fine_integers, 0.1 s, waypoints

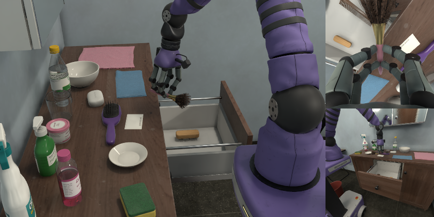R 316 -404 309, 15 7 -99, 78 61 16, 8, tips 18 -11 147, 18 13 147, -18 9 146, -18 -8 146. Camera 406 658 888, -7 -85 -52, -100 9 -1
31640,-40365,30915,13374,27201,1915,775,1821,-1121,14655,1842,1255,14689,-1842,915,14565,-1842,-760,14573

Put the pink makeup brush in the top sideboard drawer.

26992,-42762,30185,11116,28374,1573,0,1821,250,14079,1842,-848,13691,-1842,-95,14146,-1842,221,14157
